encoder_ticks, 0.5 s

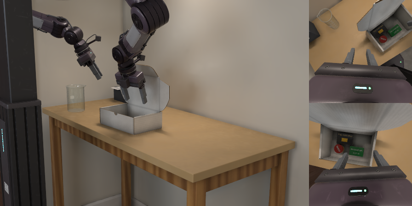R joints 22 36 -81 102 -13 -56 77, 346 -37 132, 36 15 -92, 33 -94 -3, 79. L joints -41 41 -2 121 -25 -35 24, 329 240 195, 46 -21 -86, -57 -82 -11, 36. Torso joints 935. Base. Camera -511 -1349 450, 57 79 -21, 81 -59 0
2301,2460,1131,3206,1897,1406,2927,79,1577,2514,2025,3419,1762,1647,2318,36,935,0,0,2048

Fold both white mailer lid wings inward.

2420,2707,1161,3287,1741,1797,2679,36,1795,2603,1993,3302,1459,1853,2344,36,935,0,0,2048
